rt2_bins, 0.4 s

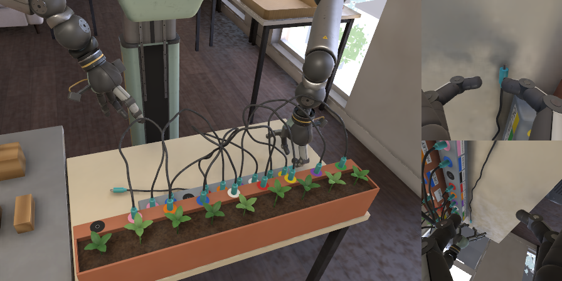R 447 -184 195, 30 42 -86, -86 -26 -43, 79, tips 0 -54 145, 23 103 129, 0 43 147, -23 103 129. L 573 264 30, -1 1 -100, 100 -1 -1, 24, tips 0 22 129, 23 -102 129, 0 -20 130, -23 -102 129. Base. Camera 1162 -278 711, -70 32 -64, 37 93 7

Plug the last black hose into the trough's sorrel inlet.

0 123 167 142 161 81 174 156 128 136 128 128 128 128 128 117 128 128 128 128 141 128 123 128 128 128 206 128 128 128 128 128 128 128 128 128 128 128 128 128 128 128
